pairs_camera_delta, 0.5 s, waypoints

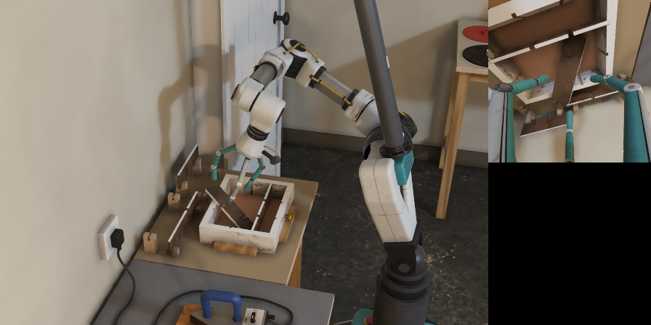R -40 75 2087, -36 74 56, -83 3 -56, 98, tips 0 -55 200, 48 28 199, -48 28 199. Camera 2112, 0 -85 -53

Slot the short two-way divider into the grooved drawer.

position x=-6 y=+12 z=+14 rotation rx=+6.7 ry=-13.1 rz=-6.7 grip=+1 thumb thumb_x=+0 thumb_y=+0 thumb_z=+0 index index_x=+0 index_y=+0 index_z=+0 middle middle_x=+0 middle_y=+0 middle_z=+0
